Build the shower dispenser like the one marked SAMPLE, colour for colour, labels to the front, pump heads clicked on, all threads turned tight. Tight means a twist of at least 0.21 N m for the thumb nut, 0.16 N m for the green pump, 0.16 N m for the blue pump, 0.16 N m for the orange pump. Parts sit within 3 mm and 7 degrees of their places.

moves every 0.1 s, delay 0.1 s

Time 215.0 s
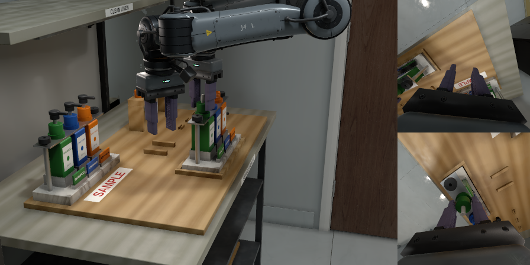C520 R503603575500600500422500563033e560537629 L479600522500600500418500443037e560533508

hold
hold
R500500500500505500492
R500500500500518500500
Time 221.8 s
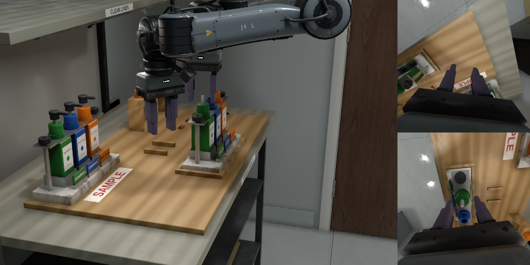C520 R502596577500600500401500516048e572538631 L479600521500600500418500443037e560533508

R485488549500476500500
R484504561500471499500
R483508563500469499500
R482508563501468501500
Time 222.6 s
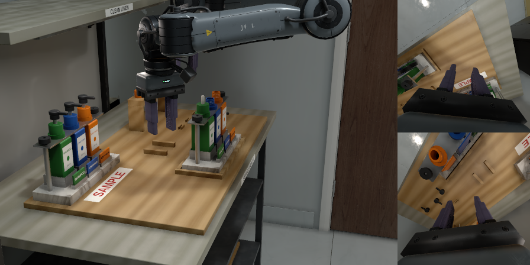C520 R488594627494600500424495436048e582537629 L480600522500600500418500443037e560533508

R480507562502468510500
R482506554503473511500
R486504542504481512500e489501504
R488502534504485513500e495501509
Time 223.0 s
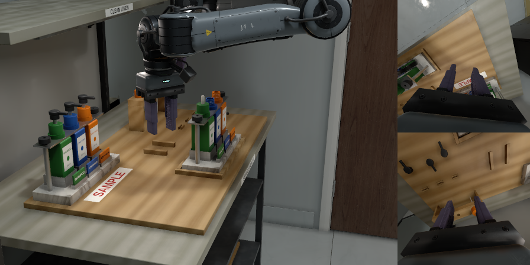C520 R480597651479598497459488409048e575537623 L479600522500600500418500443037e560533508

R488502531504486513500
R484503539505482517500
R480504552507476524500
R479507558507474528500
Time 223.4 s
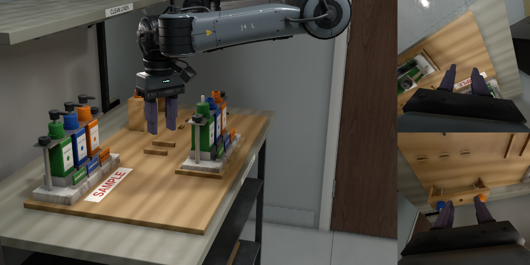C520 R473599668457590495488488401048e573538628 L479600521500600500418500443037e560533508

R479512555507475528500
R484518541505481521500
R493522522503491511500
R498519507501497504500
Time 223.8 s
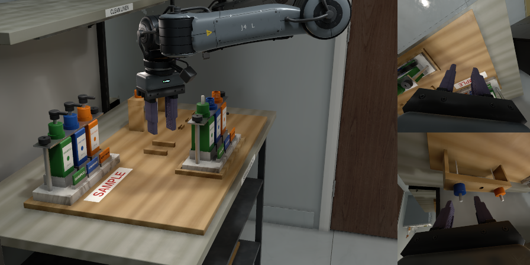C520 R466605688432572484522499402048e568535650 L479600522500600500418500443037e560533508

R501510501
hold
hold
hold
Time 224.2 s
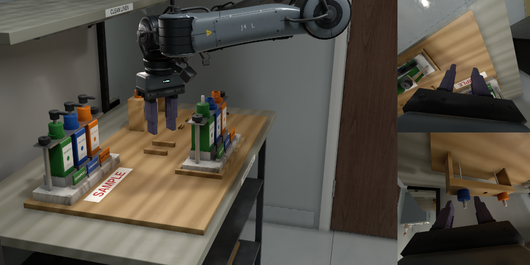C520 R466608689431571483523500403048e566534653 L479600522500600500418500443037e560533508

hold
hold
R493507498
R487513497
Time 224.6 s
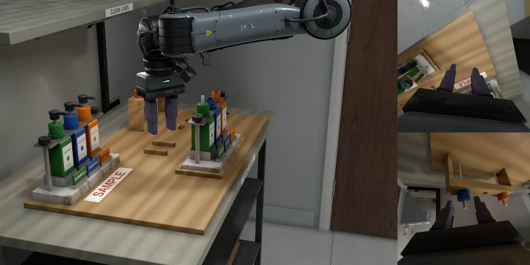C520 R466609689431571483523500403048e566534653 L480600522500600500418500443037e560533508

R486513497
R490511497
R495507499
hold
